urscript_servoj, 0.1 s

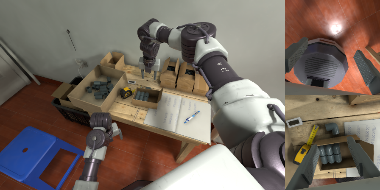R joints 91 30 -106 52 -74 3 150, 648 -341 733, 11 -8 -99, -60 -80 0, 60. L joints 15 -8 -31 88 5 -105 27, 445 -5 567, 0 0 -100, 0 -100 0, 104. Torso joints 576. Camera 125 -36 1284, 58 -29 -76, -45 -90 0
servoj([1.5869, 0.5206, -1.8439, 0.9020, -1.2964, 0.0512, 2.6151]) # right
rq_move(107) # right
servoj([0.2667, -0.1348, -0.5365, 1.5408, 0.0846, -1.8370, 0.4708]) # left
rq_move(0) # left
set_torso([0.576])

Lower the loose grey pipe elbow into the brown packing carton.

servoj([1.5957, 0.5244, -1.8422, 0.9080, -1.3038, 0.0524, 2.6159]) # right
servoj([0.2702, -0.1336, -0.5401, 1.5528, 0.0931, -1.8519, 0.4649]) # left
set_torso([0.552])
